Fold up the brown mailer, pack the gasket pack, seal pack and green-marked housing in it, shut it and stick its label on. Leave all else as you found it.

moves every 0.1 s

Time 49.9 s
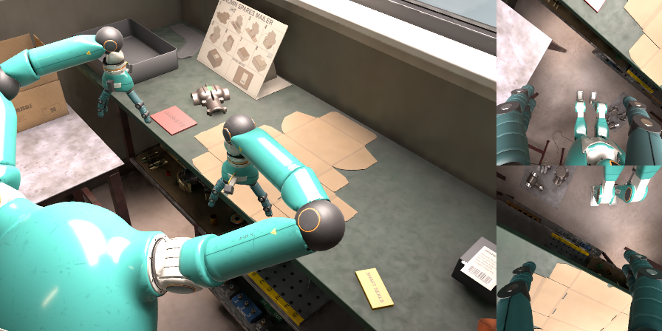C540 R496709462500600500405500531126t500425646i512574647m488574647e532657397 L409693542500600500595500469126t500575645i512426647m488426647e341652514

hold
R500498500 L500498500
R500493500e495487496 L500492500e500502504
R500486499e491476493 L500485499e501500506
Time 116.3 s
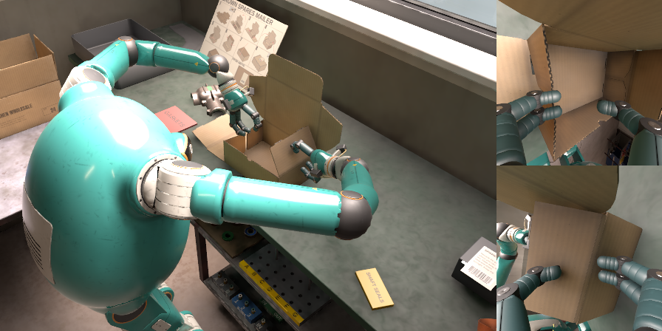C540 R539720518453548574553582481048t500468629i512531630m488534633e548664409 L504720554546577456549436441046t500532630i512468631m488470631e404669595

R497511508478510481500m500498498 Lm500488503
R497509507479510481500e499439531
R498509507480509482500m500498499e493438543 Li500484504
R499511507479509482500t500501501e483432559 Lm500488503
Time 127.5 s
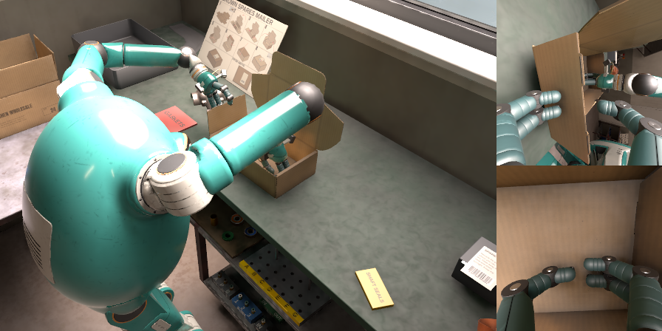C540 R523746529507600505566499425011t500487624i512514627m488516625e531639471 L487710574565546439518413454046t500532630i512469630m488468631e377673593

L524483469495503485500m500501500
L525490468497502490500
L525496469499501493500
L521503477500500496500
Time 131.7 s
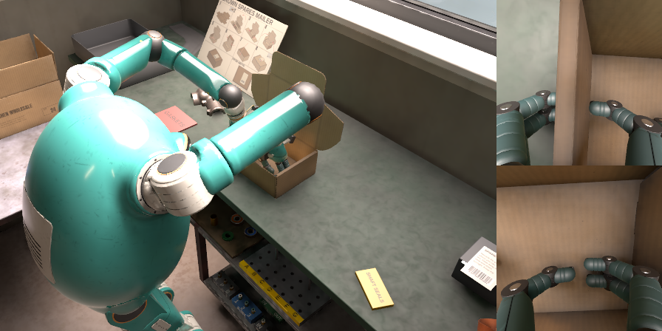C540 R522746529507600505566499425011t500486625i512514627m488516625e531639471 L502741563525595517565496424025t500521626i512480627m488479628e426662590

L499499504t500486495i500514496m500514496
L499499503t500485494i500514495m500514495
L499498503t500485493i500514494m500514494
L500499503t500485492i500515493m500515493
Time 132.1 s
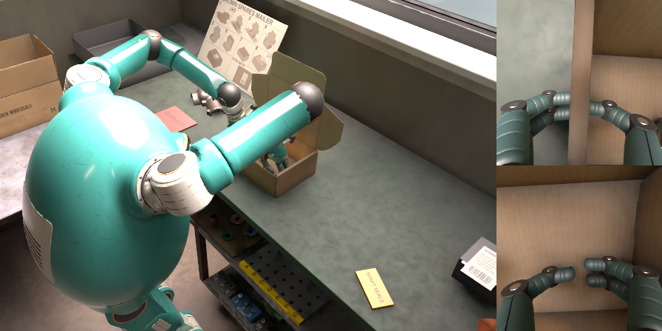C540 R522746529507600505566499425011t500486625i512514627m488516625e531639471 L501741564525595517566496425009t500513626i512487628m488487628e425662590

Lt500487494i500514493m500514494
Li500514493m500514494
Lt500488494i500515492m500515493
Lt500487493i500516491m500516492
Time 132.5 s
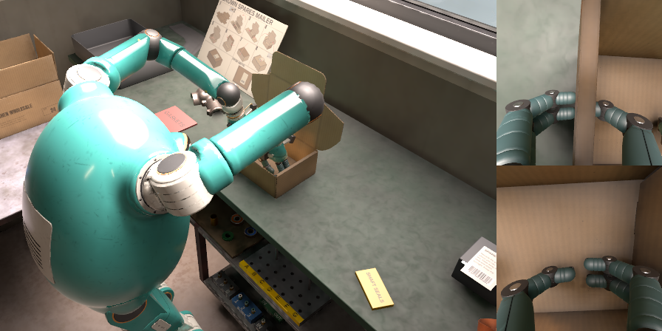C540 R522746529507600505566499425011t500486625i512514627m488516625e531639471 L500741565525595517565497424004t500511627i512489629m488489630e424662591

L502501500i500516490
L502502500500500500500
L502508500503499502500
L502513500505498505500
L502516500504498505500
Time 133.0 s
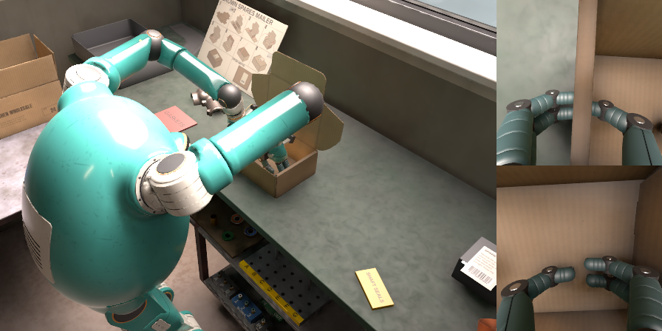C540 R522746529507600505566499425011t500486625i512514627m488516625e530639471 L500741565523595521566500425004t500511627i512489629m488489630e427662589

L502517500t500485490i500515492
L501517500498500500500
L501517500496501498500
L501517500494502496500
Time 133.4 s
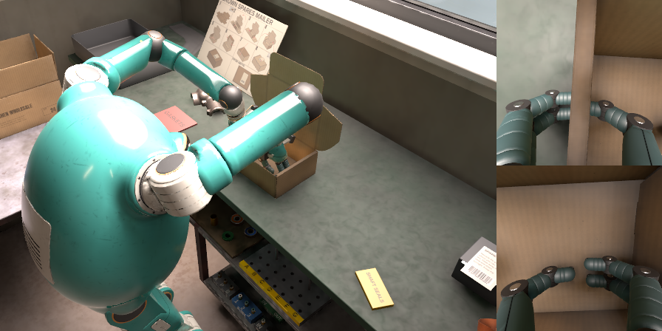C540 R522746529507600505566499425012t500486625i512514627m488516625e530639471 L501741565522595522567502425004t500511627i512489628m488489629e427662590

L501517499493502496500
L501517499495502497500
hold
hold
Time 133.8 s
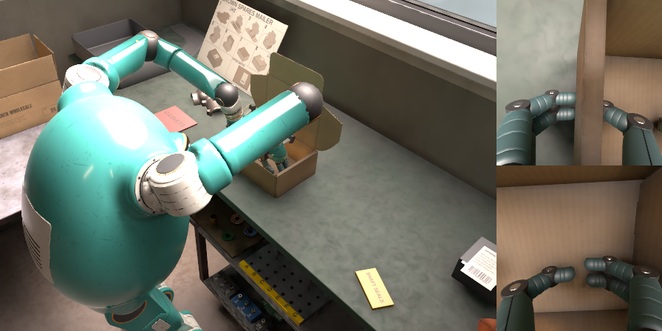C540 R522746529507600505566499425012t500486625i512514627m488516625e531639471 L501742565527595515564494424005t500511626i512489628m488489629e423663591

hold
L501513499500500501500t500489494i500512495m500512495
L501509499501499502500t500496498i500504498m500505498
L501506499502498503500t500501500i500499500m500499500
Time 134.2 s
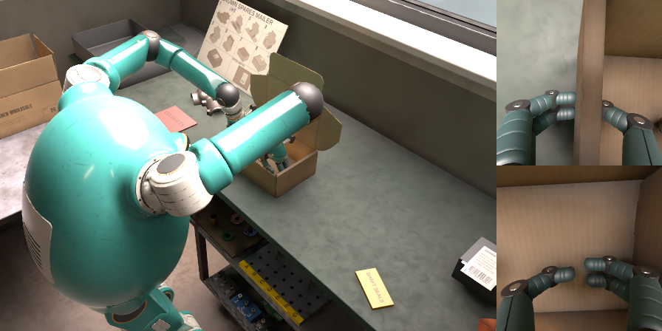C540 R522746529507600505566499425012t500486625i512514627m488516625e531639471 L501742565526595517565496424005t500511626i512489629m488489629e424663591

L501501499503498503500t500502500i500498500m500498500
L501490499502499503500t500504500i500497500m500497500
L500479498500500503500t500504500i500496500m500496500
L496468495496500506500t500512501i500488500m500488500e500477500
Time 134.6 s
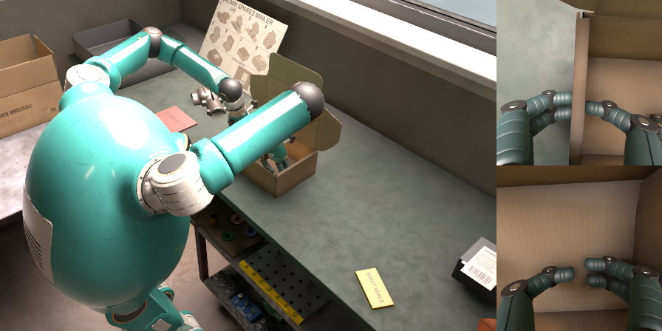C540 R522746529507600505566499425012t500486625i512514627m488516625e531639471 L501737564522596518566499425012t500515626i512486629m488485630e426660590

L491463492492500509500t500511502i500486501m500487500e500474500
L490460491491500511500i500491502m500492501
L489464491491500511500t500504502i500497501
L494477495494500507500
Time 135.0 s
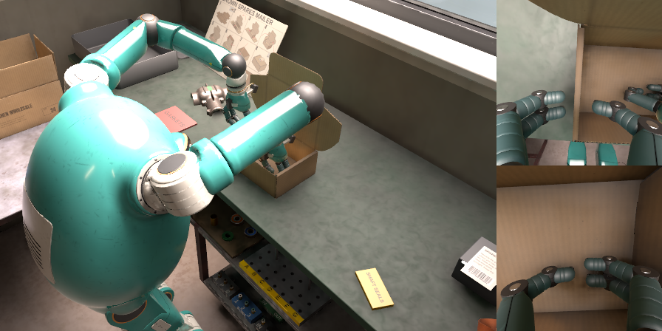C540 R522746529507600505566499425012t500486625i512514627m488516625e531639471 L495718560508599506566500425034t500526629i512474630m488475630e425649590

hold
hold
hold
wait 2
L502504502
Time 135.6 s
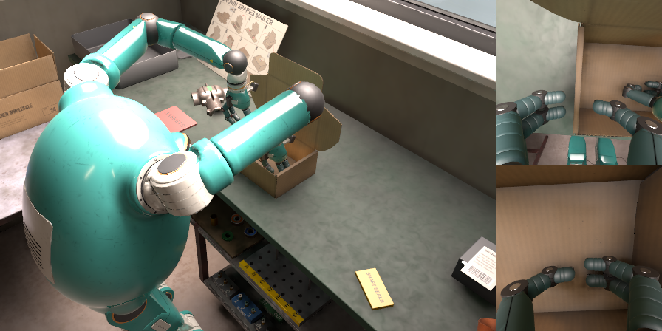C540 R522746529507600505566499425012t500486625i512514627m488516625e531639471 L495718560506600505566500425034t500526629i512474630m488475630e425649590

hold
hold
L501502501
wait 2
R499503498 L496495505499500501500
